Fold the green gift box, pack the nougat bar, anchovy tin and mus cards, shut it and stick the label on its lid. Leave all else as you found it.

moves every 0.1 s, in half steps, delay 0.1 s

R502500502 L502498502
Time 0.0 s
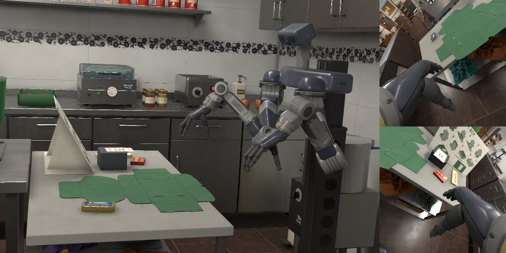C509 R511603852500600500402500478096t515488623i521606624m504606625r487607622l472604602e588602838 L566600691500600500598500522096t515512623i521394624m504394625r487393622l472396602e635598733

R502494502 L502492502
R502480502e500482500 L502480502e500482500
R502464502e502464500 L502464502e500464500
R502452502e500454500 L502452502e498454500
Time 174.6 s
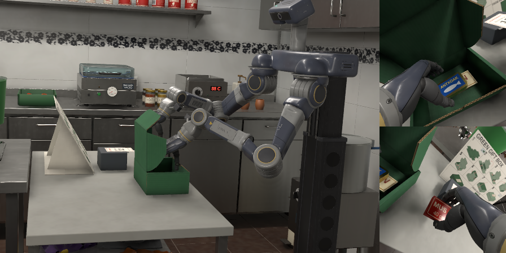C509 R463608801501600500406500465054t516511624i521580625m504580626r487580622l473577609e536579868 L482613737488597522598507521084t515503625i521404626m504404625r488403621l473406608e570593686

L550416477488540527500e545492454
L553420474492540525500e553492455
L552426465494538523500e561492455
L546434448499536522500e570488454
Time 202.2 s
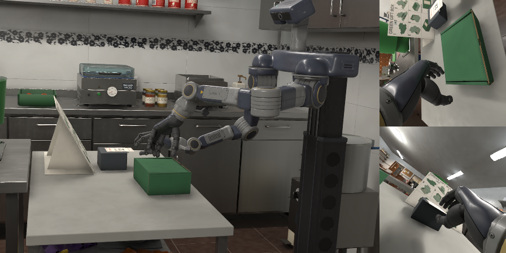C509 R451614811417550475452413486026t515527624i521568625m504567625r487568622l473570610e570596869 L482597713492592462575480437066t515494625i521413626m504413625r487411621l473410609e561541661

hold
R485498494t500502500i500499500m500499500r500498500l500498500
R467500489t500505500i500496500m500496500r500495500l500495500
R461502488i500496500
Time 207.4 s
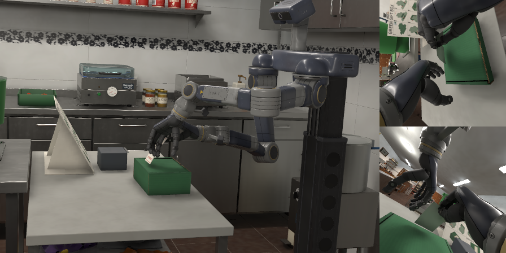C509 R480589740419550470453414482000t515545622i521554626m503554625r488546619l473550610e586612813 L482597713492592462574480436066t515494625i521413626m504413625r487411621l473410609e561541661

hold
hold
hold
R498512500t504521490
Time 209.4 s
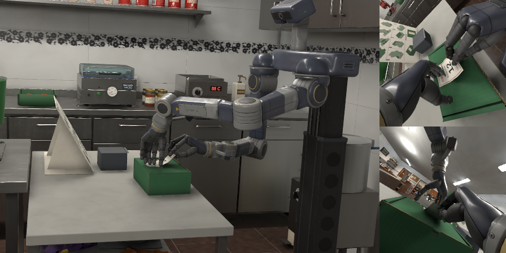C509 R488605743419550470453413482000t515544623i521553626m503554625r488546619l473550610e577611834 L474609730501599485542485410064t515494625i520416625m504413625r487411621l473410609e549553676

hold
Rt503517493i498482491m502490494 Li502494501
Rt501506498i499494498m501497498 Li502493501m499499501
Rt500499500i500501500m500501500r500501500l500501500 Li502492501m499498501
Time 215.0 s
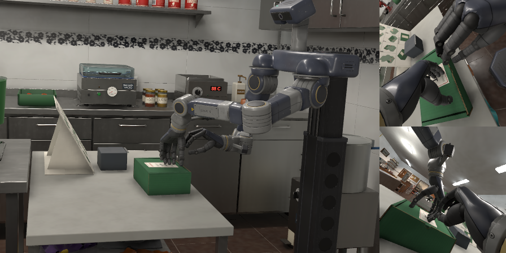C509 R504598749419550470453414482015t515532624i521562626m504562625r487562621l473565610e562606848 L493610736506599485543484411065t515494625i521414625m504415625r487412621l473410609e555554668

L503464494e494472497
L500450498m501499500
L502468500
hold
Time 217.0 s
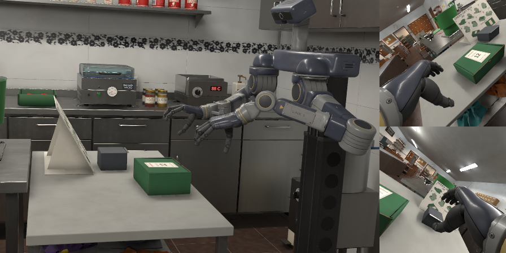C509 R486586801434571477433430477070t515504625i521590626m504589625r487590621l473591609e566562892 L523583691474595518596527499085t515503625i521403626m504403625r487403621l473403606e631564655

hold
R504498501
L506498501
R506498501 L506498501
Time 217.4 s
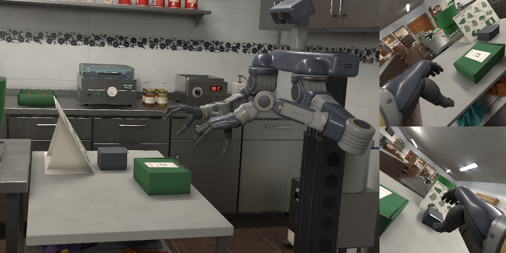C509 R486586800433571477433429477070t515504625i521590626m504589625r487590621l473591609e566563892 L522584691475595518597526498085t515503625i521403626m504403625r487403621l473403606e631564655

R506498501
hold
hold
hold
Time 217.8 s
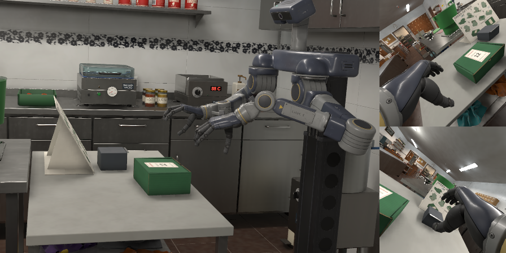C509 R486586800433571477433429477070t515504625i521590626m504589625r487590621l473591609e567563892 L522584691475595518597526498085t515503625i521403626m504403625r487403621l473403606e631564655

hold
hold
hold
hold
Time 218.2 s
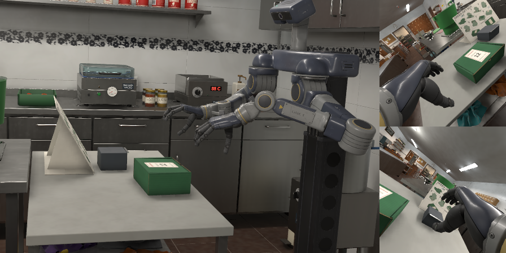C509 R486586800433571477433429477070t515504625i521590626m504589625r487590621l473591609e567563892 L522584691475595518597526498085t515503625i521403626m504403625r487403621l473403606e631564655

hold
hold
hold
hold
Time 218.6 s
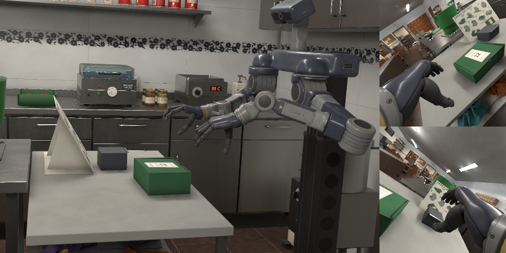C509 R486586800433571477433429477070t515504625i521590626m504589625r487590621l473591609e567563892 L522584691475595518597526498085t515503625i521403626m504403625r487403621l473403606e631564655

done
